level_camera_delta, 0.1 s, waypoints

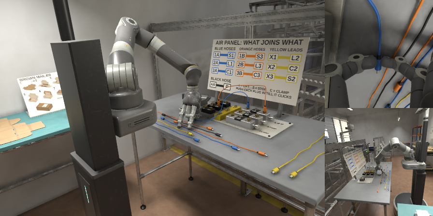R 134 511 1232, -2 100 -3, -56 -4 -83, 5, tips 0 -15 157, 30 112 168, 0 13 160, -30 109 169. Base. Camera 521, -3 32 95, 100 8 0

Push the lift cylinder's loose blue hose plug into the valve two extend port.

R500435503497531496495t500518489i500497502m500471480r500491505 B500500500
